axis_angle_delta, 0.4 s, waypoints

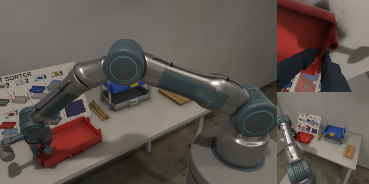R 368 692 810, 42 16 -89, -35 94 0, 17. Camera -382 499 1465, 83 -27 -49, -31 -95 0

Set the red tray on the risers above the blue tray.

position: 0.3 -0.2 -0.4; gripper: 0.0
